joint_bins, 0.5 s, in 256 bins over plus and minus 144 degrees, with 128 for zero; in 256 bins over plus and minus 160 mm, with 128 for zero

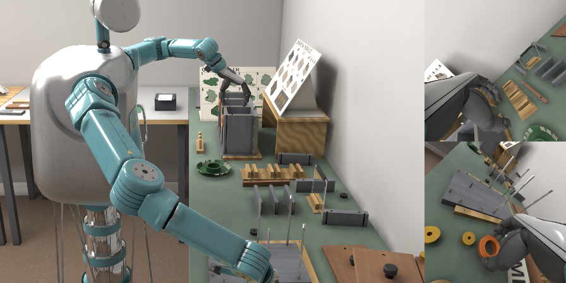R joints 52 60 -71 49 129 -56 -91, 465 -479 28, 0 0 -100, 57 82 0, 48, tips 15 14 124, 24 76 125, 7 76 125. L joints 95 74 -83 124 65 -73 54, 459 312 302, 0 0 -100, -100 0 0, 60, tips 15 -10 124, 24 -84 126, 6 -84 125. Torso joints 382. Base. Camera 296 -1353 788, 5 93 -36, 100 -4 2

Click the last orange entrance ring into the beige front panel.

129 130 128 131 127 128 130 87 128 128 128 128 128 128 128 128 128 128 128 128 128 128 128 128 159 128 128 128 128 128 128 128 128 128 128 128 128 128
